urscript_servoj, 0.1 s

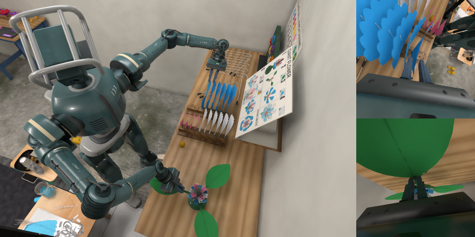R joints 89 10 -131 99 -144 52 -74, 485 -10 877, 56 14 -82, -27 96 -2, 9. L joints 94 95 -102 67 -60 95 -90, 305 593 1039, 4 -50 -86, -88 -42 21, 17. Torso joints 487. Base. Camera 665 -245 1877, -35 47 -81, 83 56 -3
servoj([1.5595, 0.1671, -2.2889, 1.7197, -2.5123, 0.9000, -1.2840]) # right
rq_move(234) # right
servoj([1.6476, 1.6546, -1.7885, 1.1648, -1.0395, 1.6572, -1.5749]) # left
rq_move(215) # left
set_torso([0.487])
set_base([0.000, 0.000, 0.0000])

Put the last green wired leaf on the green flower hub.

servoj([1.5564, 0.1610, -2.2874, 1.6979, -2.5028, 0.8883, -1.2961]) # right
rq_move(255) # right
servoj([1.6404, 1.6559, -1.7955, 1.1745, -1.0332, 1.6417, -1.5735]) # left
set_base([0.000, 0.000, 0.0001])
